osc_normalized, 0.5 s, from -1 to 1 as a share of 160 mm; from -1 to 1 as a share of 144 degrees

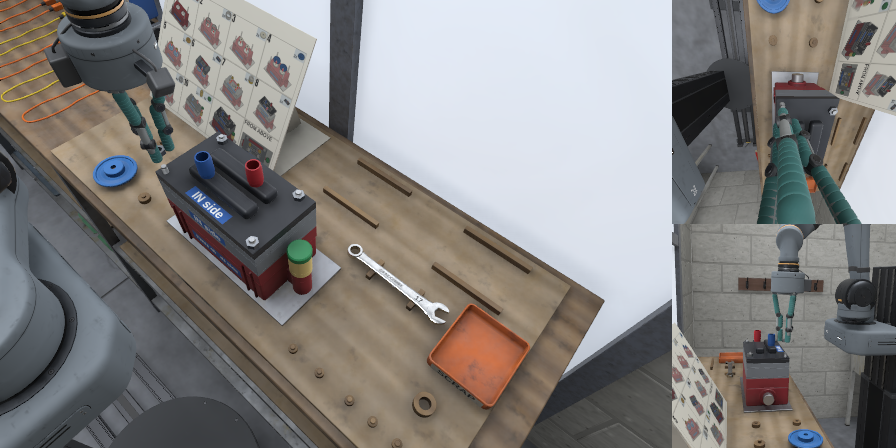R 353 148 1085, 1 0 -100, 73 69 1, 16. Base. Camera 155 -365 1560, 46 37 -81, 65 -76 2

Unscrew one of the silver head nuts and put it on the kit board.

[0.030, -0.599, 0.193, 0.000, 0.002, -0.304, 0.81, 0.000, 0.000, 0.000]
